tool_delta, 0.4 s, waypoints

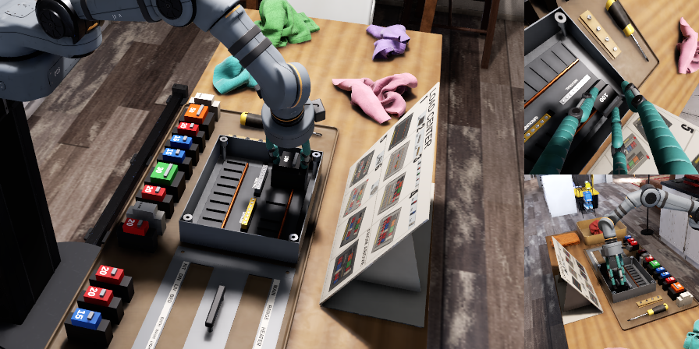R 90 907 1135, 11 88 46, 19 -47 86, 54. Base. Camera 1837, 2 65 76, 100 -3 0

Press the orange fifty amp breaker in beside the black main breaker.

R501501499500500499511
